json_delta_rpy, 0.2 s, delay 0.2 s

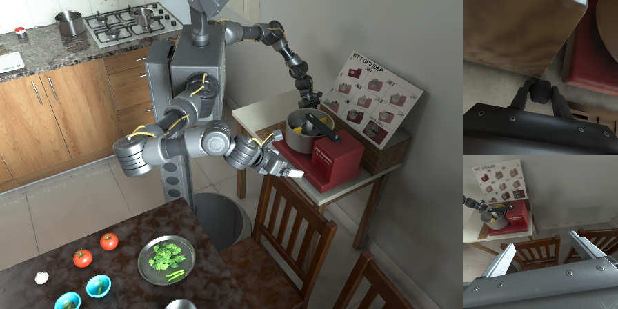R 362 -524 500, 67 44 -60, 59 -81 6, 107. L 597 310 40, 30 -45 -84, -83 -56 0, 40. Base. Camera 239 -1383 1314, -4 74 -67, 100 5 -1

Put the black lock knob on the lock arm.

{"right": {"position": {"x": 17.3, "y": 20.1, "z": -5.3}, "rotation": {"roll": -2.6, "pitch": 0.9, "yaw": 1.7}, "grip": 0.92}, "left": {"position": {"x": -7.3, "y": 4.6, "z": 39.8}, "grip": 0.28}}
